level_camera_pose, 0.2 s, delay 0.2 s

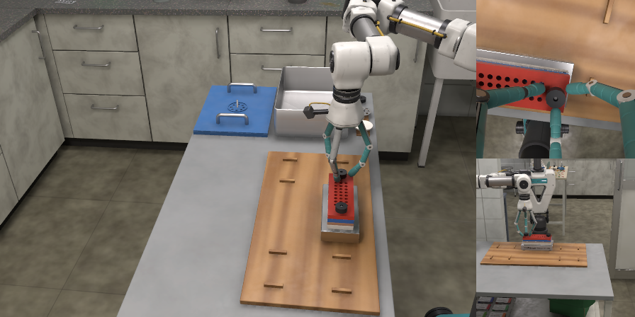R 213 788 1097, 0 100 1, 50 -1 87, 33, tips 0 -23 200, 20 11 200, -20 11 199. Camera 889, -2 56 83, 100 4 0
R553697524500600501550499587033t500500500i500500500m500500500

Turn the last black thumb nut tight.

R553697524501600500560499580016t500510500i491495500m509495500
